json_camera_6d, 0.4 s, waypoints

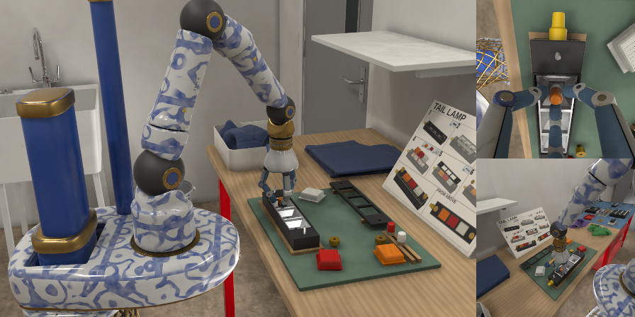R 116 109 1410, 3 93 36, 97 6 -25, 24, tips 0 -20 146, 17 10 146, -17 9 146. Base. Camera 676, -3 -93 -36
{"arm": {"position": [0.116, 0.109, 1.410], "rotation": [0.257, -0.354, 0.899, 0.966, 0.063, -0.251], "gripper": 0.024, "thumb": [0.000, -0.020, 0.146], "index": [0.017, 0.010, 0.146], "middle": [-0.017, 0.009, 0.146]}, "base": [0.000, 0.000, 0.000]}

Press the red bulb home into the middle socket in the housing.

{"arm": {"position": [0.116, 0.100, 1.406], "rotation": [0.257, -0.354, 0.899, 0.966, 0.062, -0.251], "gripper": 0.030, "thumb": [0.000, -0.023, 0.146], "index": [0.020, 0.012, 0.146], "middle": [-0.020, 0.012, 0.146]}, "base": [0.000, 0.000, 0.000]}
